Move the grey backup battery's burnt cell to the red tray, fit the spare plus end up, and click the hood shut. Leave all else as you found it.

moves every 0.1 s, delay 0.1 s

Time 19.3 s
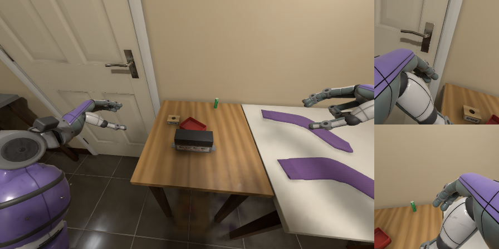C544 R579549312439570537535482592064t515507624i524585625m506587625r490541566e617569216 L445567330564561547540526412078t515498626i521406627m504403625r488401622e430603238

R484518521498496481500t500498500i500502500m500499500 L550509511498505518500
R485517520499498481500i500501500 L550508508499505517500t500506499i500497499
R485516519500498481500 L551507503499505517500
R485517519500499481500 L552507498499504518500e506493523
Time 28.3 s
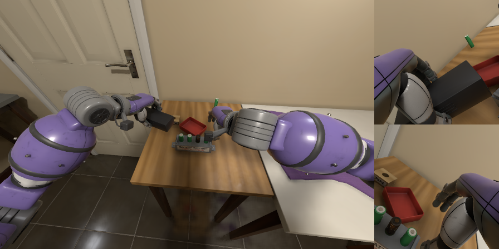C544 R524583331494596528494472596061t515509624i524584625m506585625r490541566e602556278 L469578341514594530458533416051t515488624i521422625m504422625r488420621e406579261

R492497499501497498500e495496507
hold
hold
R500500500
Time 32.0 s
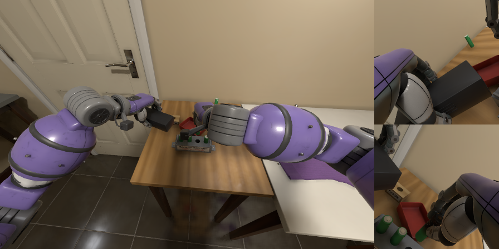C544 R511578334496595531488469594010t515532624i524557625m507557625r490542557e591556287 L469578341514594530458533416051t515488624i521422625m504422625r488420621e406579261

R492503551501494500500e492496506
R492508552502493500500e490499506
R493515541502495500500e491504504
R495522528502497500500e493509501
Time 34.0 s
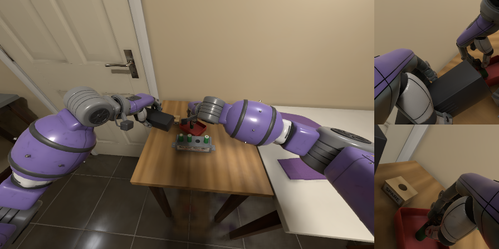C544 R507598359495597523477476594010t516532624i524557625m507557625r490543556e583560290 L469578341514594530458533416051t517488624i521422625m504422625r487421621e406579261

R500501500
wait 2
Rt501513496i498494498m499495498
R500500500t500502500i500499500m500499500
Rt500499500i500501500m500501500
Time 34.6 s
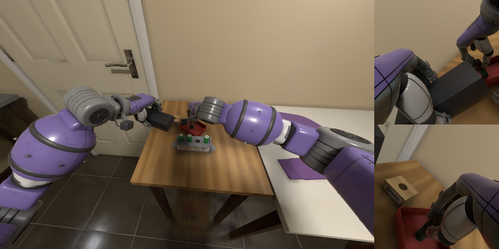C544 R507598359495597523477476594010t516532624i524557625m507557625r490543556e583560290 L469578341514594530458533416051t516488624i521422625m504422625r488421621e406579261

Rt500499500i500501500m500501500
R500500500t500498500i500502500m500502500
Rt500498500i500502500m500503500
Rt500493500i500509500m500510500r500499503
R500498500t500489500i500514500m500515500r500498506
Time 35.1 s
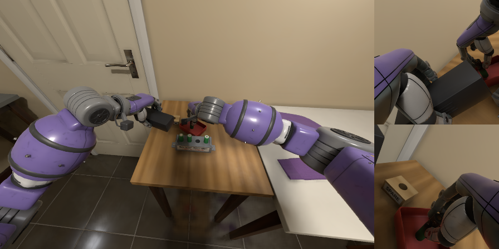C544 R507598359495597523477476594016t516529624i525560625m507560625r490543556e583560290 L469578341514594530458533416051t516488624i521422625m504422625r488421621e406579261

R500488500t499487500i499516500m500516500r500497507e501491503
R500475501t499492500r500499506
R502463504r500500504
R507459508500501500500 Lt499468493
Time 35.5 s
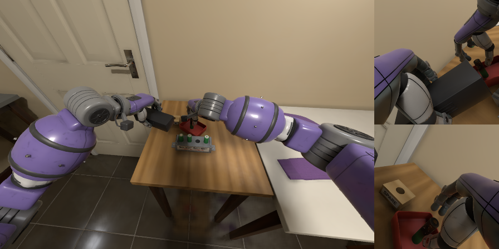C544 R507595359495597523477476594043t515517625i524575625m507575625r490540562e583557291 L469578341514594530458533416051t516488624i521422625m504422625r488421621e406579261

R518467521501503501500r500500502
R530480534503504501500
R536493543504505500500e507491499
R538498545505505500500e505493500
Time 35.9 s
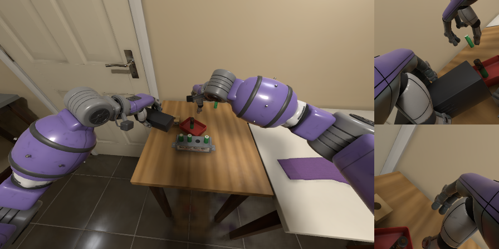C544 R514581367495597525480474595048t515515624i524578625m507578625r490540566e585551292 L469578341514594530458533416051t515488624i521423625m504422625r488421622e406579261

R538500545505505501500
R538501545505505501500
R538500545505505501500
R536502543505505500500
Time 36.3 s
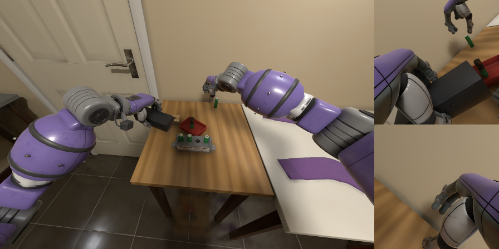C544 R529580386496595531487469594048t515515625i524578625m507578625r490540566e586548293 L469578341514594530458533416051t515488624i521423625m504422625r488421622e406579261

R531504537504504500500
R524506529504503500500
R514511518
R506515508
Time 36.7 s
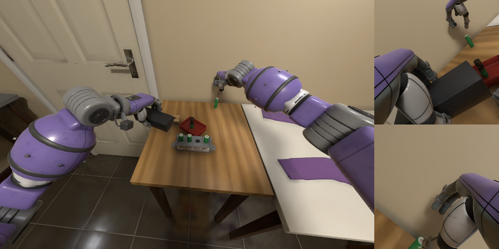C544 R541581400497594535492465593048t515515625i524578625m507578625r490540566e581548295 L469578341514594530458533416051t515488624i521423625m504422625r488421622e406579261

R501511502
R500504500
hold
R500501500500501500500
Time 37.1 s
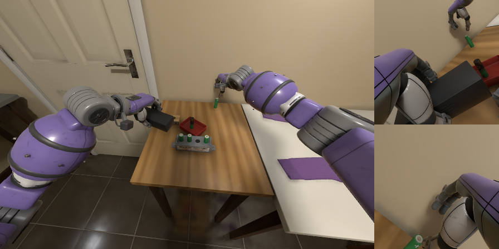C544 R544585403498593537493463593048t515515625i524578625m507578625r490540566e580550295 L469578341514594530458533416051t515488624i521423625m504422625r488421622e406579261

R500500500
hold
R500502500t500503500i500497500m500497500
R500511499t500506500i500495500m500495500e500501499
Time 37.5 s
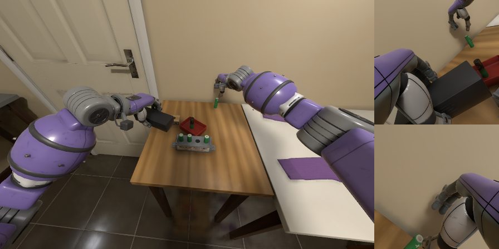C544 R544585403498593537494463593048t515515625i524578625m507578625r490540566e579550295 L469578341514594530458533416051t515488624i521423625m504422625r488421622e406579261

R499521499i500495500
R500528499t500505500i500495500m500495500
R499530499t500504500i500495500m500495500
R499522499t500504500i500495500m500495500
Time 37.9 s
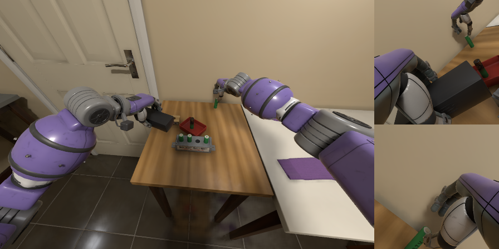C544 R543592403498593537494463593037t515521625i524573625m507573625r490540566e578552295 L469578341514594530458533416051t515488624i521423625m504422625r488421622e406579261

R500514499t500505500i500495500m500495500 Lt501467493
R500506500t500505500i500495500m500495500
Rt500505500i500495500m500495500
Rt500505500i500495500m500495500
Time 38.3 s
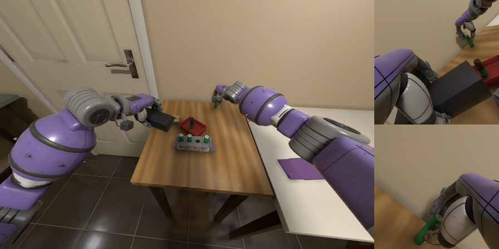C544 R543599403498593537494463593027t515525625i524567625m507567625r490540566e577556294 L469578341514594530458533416051t515488624i521423625m504422625r488421622e406579261

Rt500505500i500495500m500495500
Rt500505500i500495500m500495500
Rt500500499i500494500m500495500
Rt500505498i500497499m499498499
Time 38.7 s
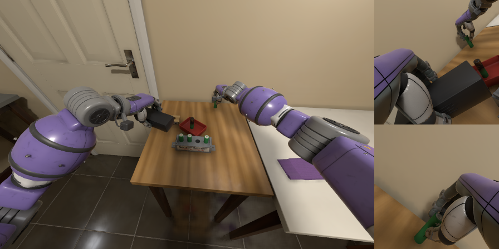C544 R543599403498593537494463593015t515530625i524561626m507561625r490540566e577556294 L469578341514594530458533416051t515488624i521423625m504422625r488421622e406579261

Rt501514496i499495498m499496498r500500498
Rt502523493i498493497m499493496r500500497
Rt502523492i498491496m500492496
Ri498489496m500491496r500500497
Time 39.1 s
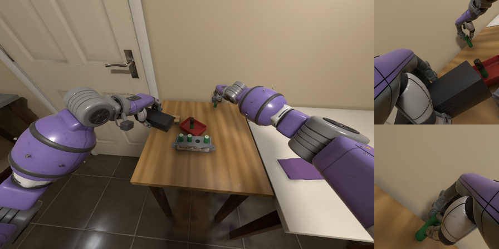C544 R543599403498593537494463593011t515533624i524559626m506559625r490540565e577556294 L469578341514594530458533416051t515488624i521423625m504422625r488421622e406579261

Rt502520493r500500497
hold
Rr500500497
R500498500
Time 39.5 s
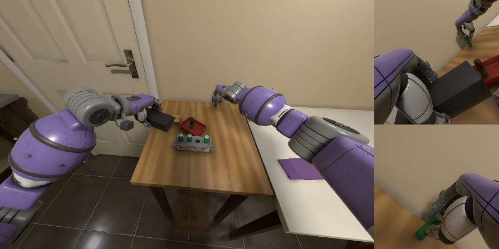C544 R543599403498593537494463593010t515534624i524559625m506559625r490540561e577556294 L469578341514594530458533416051t515488624i521423625m504422625r488421622e406579261

R500488500
R500475500r500501497
R500462499 Lt502467493i499516498r500505499
R499456495e513480501
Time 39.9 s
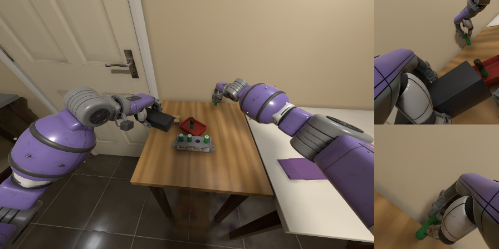C544 R543594403498593537494463593010t515534624i524559625m506559625r490541558e578554295 L469578341514594530458533416051t515488624i521423625m504422625r488421622e406579261

R493457483499499500500r500501499e520482495
R486466468e525489490
R481482455499499500500e525498487
R478493449498499500500 L500500500
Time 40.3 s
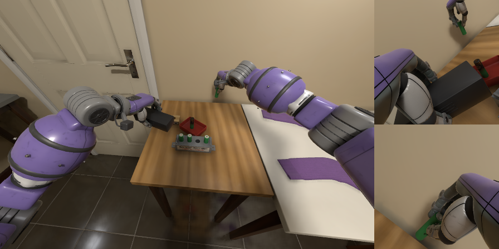C544 R540578396498593537493463593010t515534624i524559625m506559625r490542556e585547293 L469578341514594530458533416051t516488624i521422626m504422625r487421621e406579261

R477500446
R476501445498498500500
R476501445498498500500e513504490
R476501446497498500500e509502493
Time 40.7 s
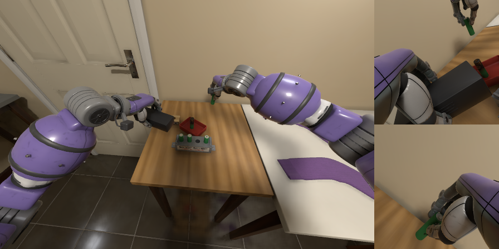C544 R531576375497593536492464593010t515534624i524559625m506559625r490542556e594550287 L469578341514594530458533416051t516488624i521422626m504422625r487421621e406579261

R477501447e504503496
R476501446497499500500e500505498
R476501445497499500500e496506501
R476501447497499500500e492506504
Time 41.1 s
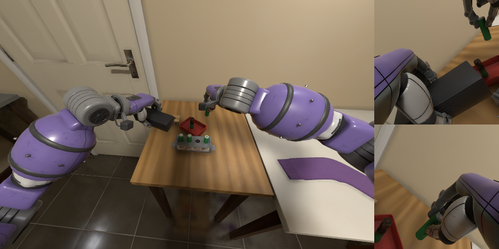C544 R522576353497594533490466594010t515534624i524559625m506559625r490542556e596551285 L469578341514594530458533416051t516488624i521422626m504422625r487421621e406579261

R478506451497499500500e490508505
R482512460496499500500e489509504
R488520476495499500500
R494525491494499499500 Lt500467493
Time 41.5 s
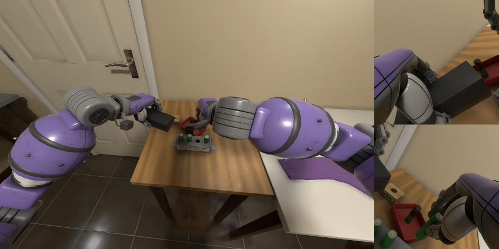C544 R515577335496595531489469594010t515534624i524559625m506559625r490542556e593554286 L469578341514594530458533416051t516488624i521422626m504422625r487421621e406579261

R498521499495500499500
R500513500497500500500i497488496r500501500
R500506500
R501503500499500500500
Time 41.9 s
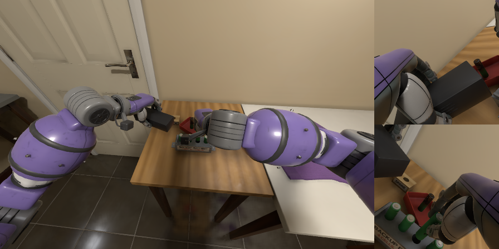C544 R512586330497597524488476596010t515534624i524559625m506559625r490542556e592558286 L469578341514594530458533416051t515488624i521422626m504422625r487421621e406579261

hold
hold
hold
R499501500
R499503501
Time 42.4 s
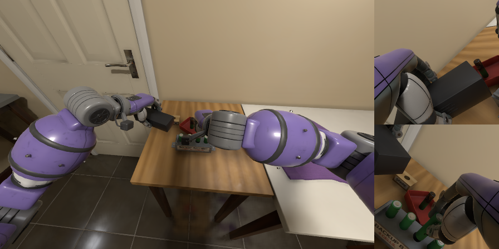C544 R512587330497597523488477596010t515534624i523559626m506559625r490543556e592558285 L469578341514594530458533416051t515488624i521422626m504422625r487421621e406579261

R499506501
R499506500
R500506499
R500505500
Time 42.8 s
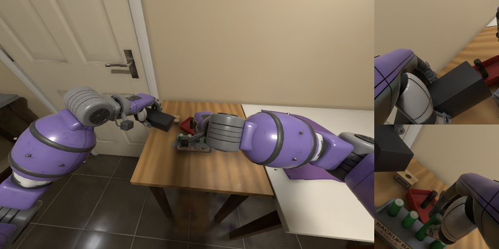C544 R512589331497597523488477596010t515534624i523559626m506559625r490543556e591559285 L469578341514594530458533416051t515488624i521422626m504422625r487421621e406579261

R500506500
R500506500 Lt499467492
R500506500
R500506500
